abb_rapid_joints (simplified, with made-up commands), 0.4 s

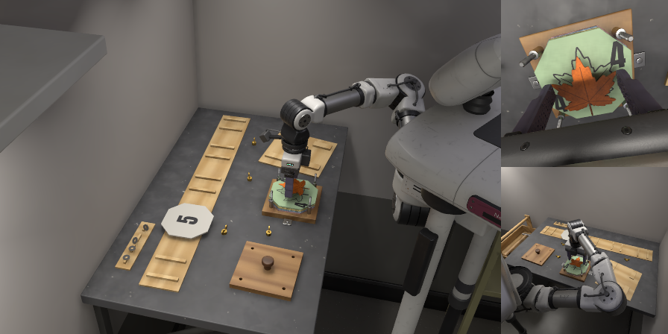R joints 52 107 -72 130 115 -92 46, 563 104 70, 0 0 -100, 58 -82 1, 78. Torso joints 516. Base. Camera -222 960 987, 60 -53 -60, -66 -75 1
MoveAbsJ [51.6,107.4,-71.8,129.8,114.6,-92.3,46.2], v10, fine, tool0;
g_MoveTo 78.5;
Set_torso [516.3];
Set_base [0.0,0.0,0.0];

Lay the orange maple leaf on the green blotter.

MoveAbsJ [51.5,106.1,-74.2,131.1,112.1,-91.0,46.7], v50, fine, tool0;
g_MoveTo 85.5;
